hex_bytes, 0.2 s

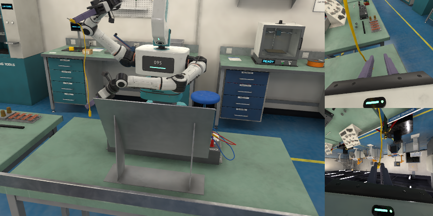R -412 117 1329, -62 35 -70, 70 -15 -70, 12. L -389 569 1357, -74 64 23, 29 -1 96, 38. Base. Camera 725, 1 39 92, 100 -3 0

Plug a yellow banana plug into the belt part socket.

800800800800800800FFF800800800800800800B33800800800
